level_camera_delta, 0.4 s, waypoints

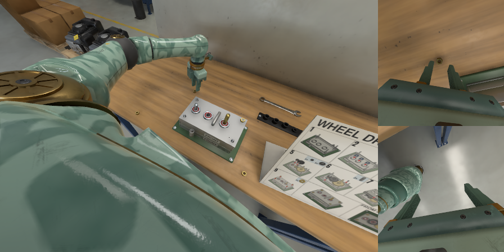R 445 409 -355, 1 100 -1, 77 -1 -64, 110. L 37 492 533, 0 100 0, 47 0 -88, 35. Base. Head 40 60. Camera 539, 0 87 50, 100 0 0

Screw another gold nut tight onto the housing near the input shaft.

R500500500 L498533503500512499500 B500500500
